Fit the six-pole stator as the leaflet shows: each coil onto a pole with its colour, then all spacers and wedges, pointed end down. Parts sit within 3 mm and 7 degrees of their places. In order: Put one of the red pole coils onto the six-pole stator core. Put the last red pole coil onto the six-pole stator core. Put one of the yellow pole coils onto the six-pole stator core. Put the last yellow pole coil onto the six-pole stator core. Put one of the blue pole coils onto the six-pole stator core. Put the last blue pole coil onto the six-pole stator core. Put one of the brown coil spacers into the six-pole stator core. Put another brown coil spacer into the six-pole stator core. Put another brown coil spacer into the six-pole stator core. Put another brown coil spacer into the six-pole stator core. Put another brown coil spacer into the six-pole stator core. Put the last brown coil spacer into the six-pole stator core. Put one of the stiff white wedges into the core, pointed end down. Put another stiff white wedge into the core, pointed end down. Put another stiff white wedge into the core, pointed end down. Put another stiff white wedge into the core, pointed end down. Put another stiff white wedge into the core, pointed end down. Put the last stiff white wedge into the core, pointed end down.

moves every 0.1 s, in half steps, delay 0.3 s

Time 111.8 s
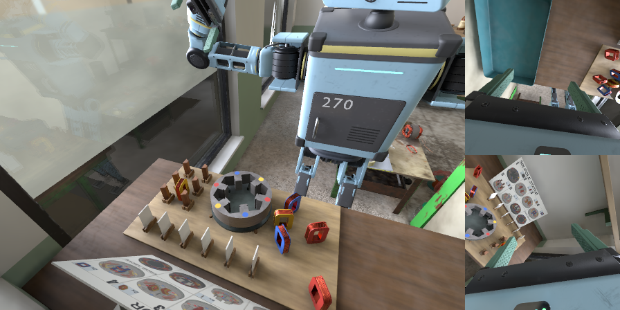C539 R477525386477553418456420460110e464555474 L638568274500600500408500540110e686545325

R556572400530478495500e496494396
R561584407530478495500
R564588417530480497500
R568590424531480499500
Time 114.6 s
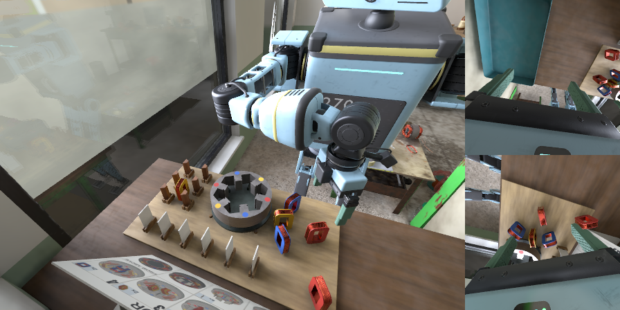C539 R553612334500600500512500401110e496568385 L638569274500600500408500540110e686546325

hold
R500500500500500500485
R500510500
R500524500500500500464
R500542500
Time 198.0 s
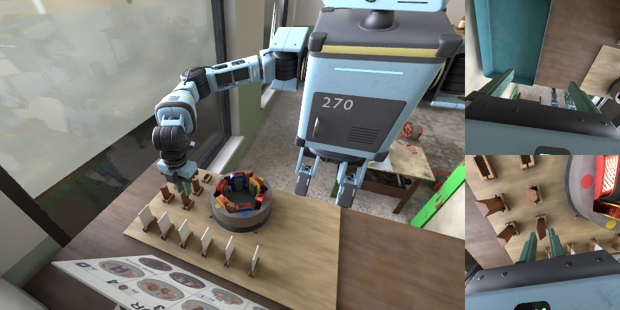C539 R452639369500600499592500461024e462575445 L638569274500600500408500540110e686546325

hold
R501500502500500500484
hold
hold
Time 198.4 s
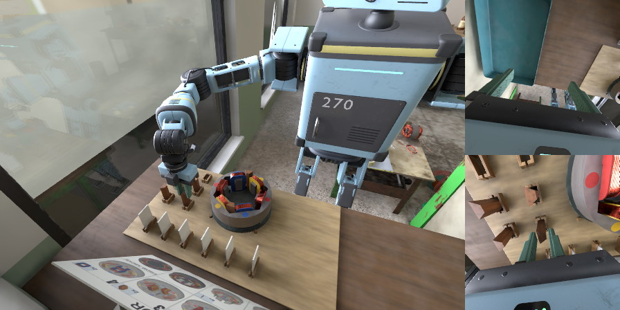C539 R452641369500600499592500461024e462575445 L638569274500600500408500540110e686546325

hold
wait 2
R500482500
R500460500
R499430498
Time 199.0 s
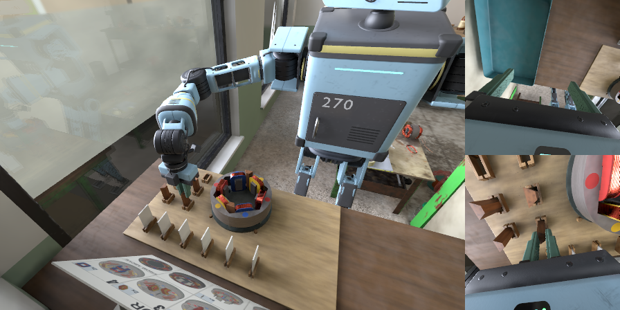C539 R452641369500600499592500461014e462575445 L638569274500600500408500540110e686546325

R502412499
R508406499500508500500e497466503
R517418501500520500500
R536440501500542500500
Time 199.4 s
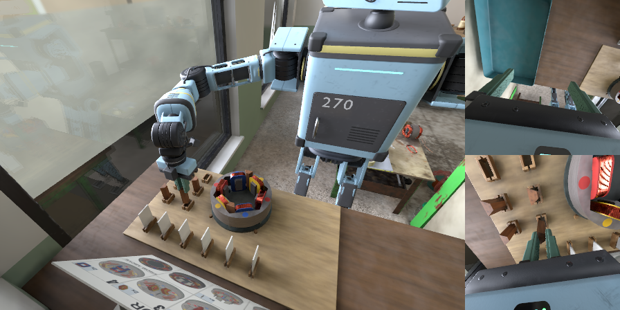C539 R452630369500600499592500461014e462571446 L638569274500600500408500540110e686546325

R553468502502562499500
R563486501502572499500
R567494500500576500500 L500500500
R568500502500578500500
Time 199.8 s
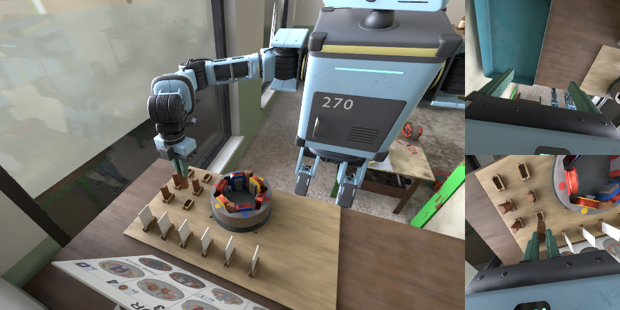C539 R458615369499600499581500441014e461567447 L638569274500600500408500540110e686546325

R568502502499578498500
R568500502499578498500
R568500502500578500500e500498487
R567500500500578500500
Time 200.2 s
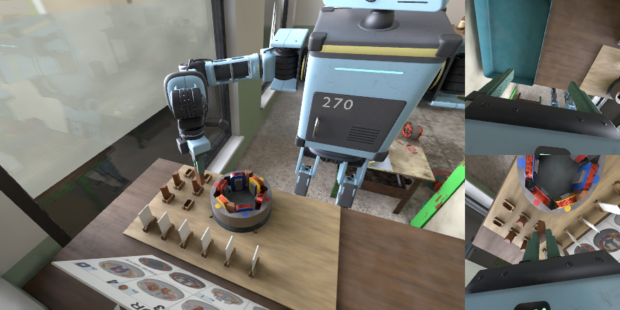C539 R472614370499600500537500407014e461568445 L638569274500600500408500540110e686546325

R567500500500578500500
R568498502500578500500
R568500502500578500500
R566500502499578498500
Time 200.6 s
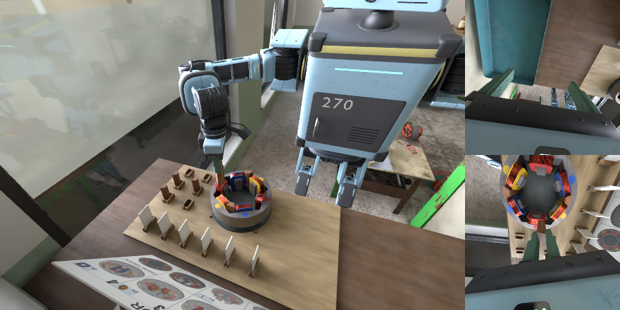C539 R487614370499600500480500402014e462568442 L638569274500600500408500540110e686546325

R566500502499578498500
R568500502500578500500e508500466
R565502500500576500500e509500462
R559506500500570500500e510504465
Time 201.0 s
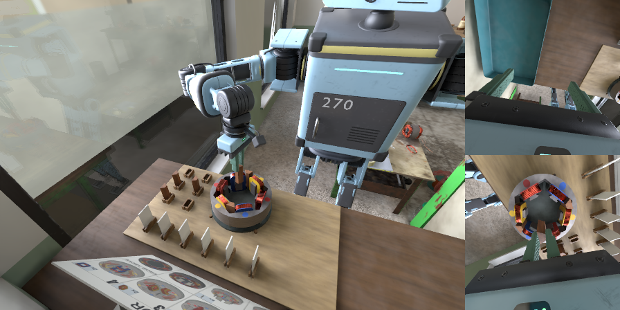C539 R501614370500600500429500429014e463570436 L638569274500600500408500540110e686546325

R549514501500558500500
R532516500498538501500
R517522501500518500500
R506512500499508498500
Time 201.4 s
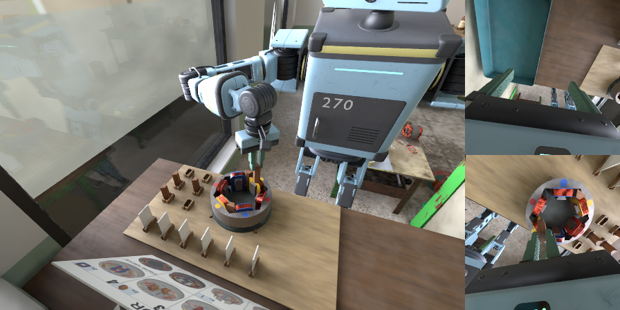C539 R514615370500600500403500475014e465571428 L638569274500600500408500540110e686546325

R502504499
R500500500500500500500
hold
hold
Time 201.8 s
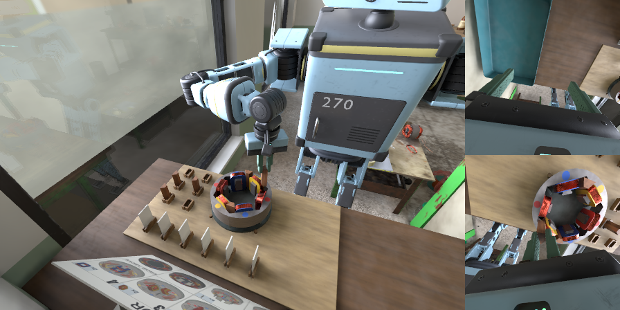C539 R518618370501600499401501488014e466572427 L638569274500600500408500540110e686546325

hold
hold
R497512499
R497526499499500503500
R497540499
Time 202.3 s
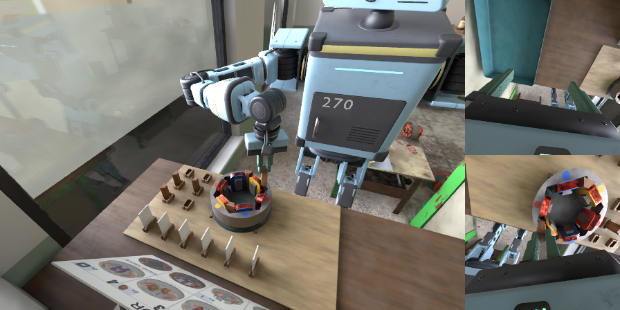C539 R518618370500600500401500488014e466572427 L638569274500600500408500540110e686546325

R500546500
R500550500
R500548500
R500542500
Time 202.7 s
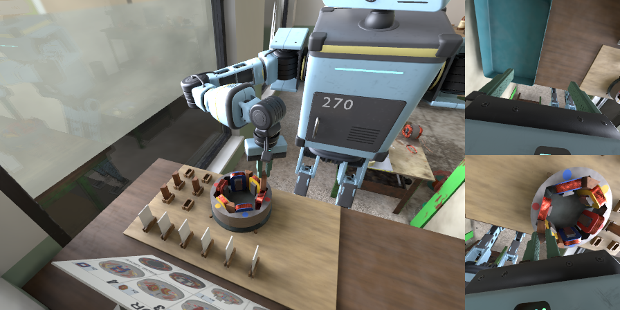C539 R518625370499600499401499488014e466576427 L638569274500600500408500540110e686546325

R500532500
R500516500
R500506500
hold
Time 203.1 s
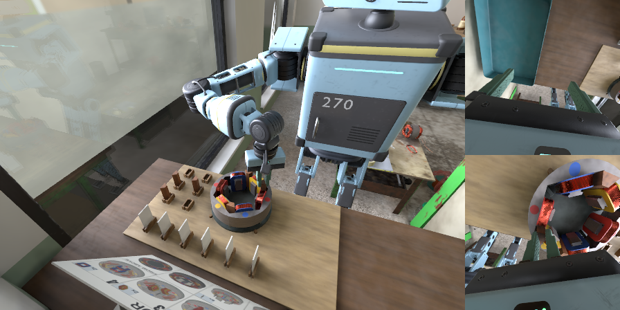C539 R517634370499600499401499488014e467580428 L638569274500600500408500540110e686546325

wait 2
R500500500502500499510
R500500500500500500507
R500500500500500500500
R500500500
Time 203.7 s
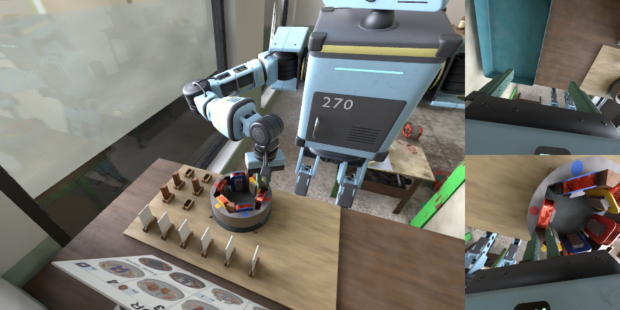C539 R517635370499600499401499488014e467580428 L638569274500600500408500540110e686546325

hold
hold
R500484500
R498468501
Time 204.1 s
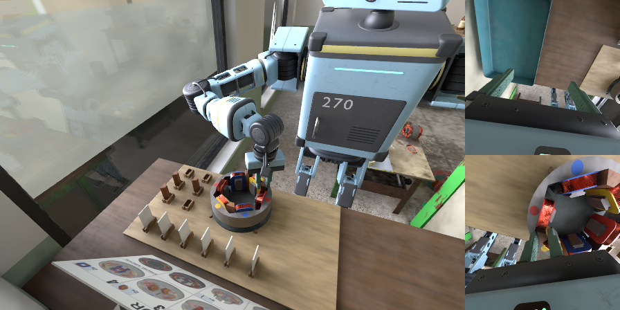C539 R518635370499600499401499488021e467580428 L638569274500600500408500540110e686546325

R486458502500504500500
R471460507500508500500
R446474515500514500500
R423492520500520500500e480478563
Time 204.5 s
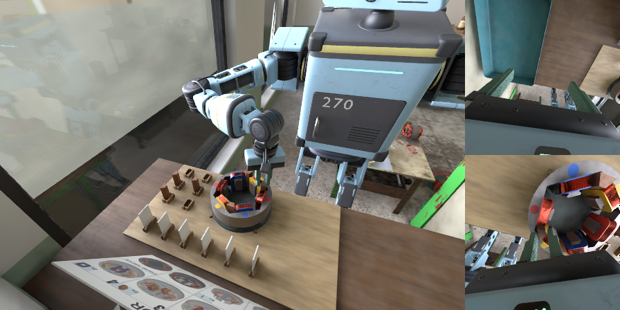C539 R516630370499600499401499489021e466578429 L638569274500600500408500540110e686546325

R409500525500524500500e481478573
R405500524500524500500
R403500525500524500500
R403504527500526500500
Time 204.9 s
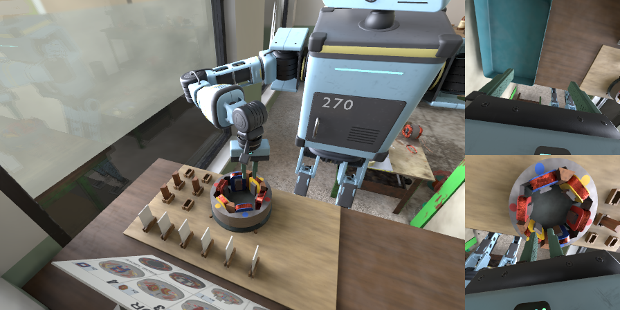C539 R501626374499600499400499503021e462573441 L638569274500600500408500540110e686546325

R401502525500526500500
R403500525500524500500
R407502523500524500500
R413506523500522500500
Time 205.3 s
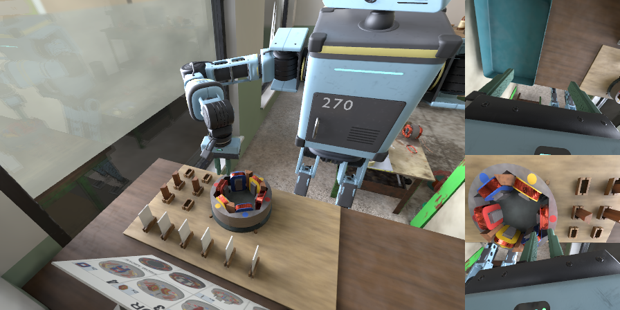C539 R480627380500600499402500522021e461570455 L638569274500600500408500540110e686546325

R432518517500518500500
R452530513500512500500
R475534506501506502500
R490528503
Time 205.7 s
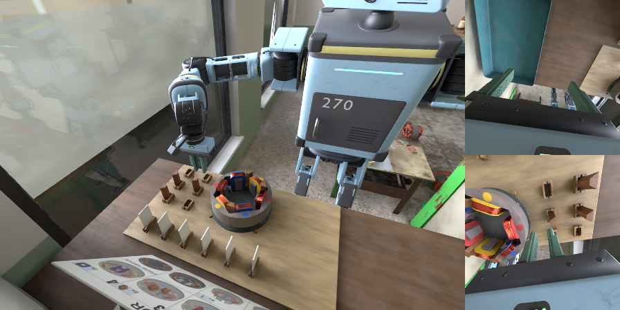C539 R462628384500600499407501537021e462569462 L638569274500600500408500540110e686546325

R500516500
hold
hold
hold
